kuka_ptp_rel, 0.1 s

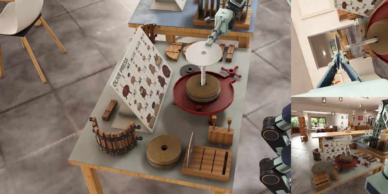R joints 30 41 -9 110 71 102 -65, 466 -8 318, 25 97 -6, -1 -6 -100, 2. Torso joints 317. Base. Camera 307 1280 1274, 25 -68 -69, -96 -26 -9

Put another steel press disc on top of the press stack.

PTP_REL {A1 0.04, A2 0.18, A3 -0.03, A4 -0.14, A5 -0.03, A6 0.05, A7 -0.06}
GRIP(0.0)
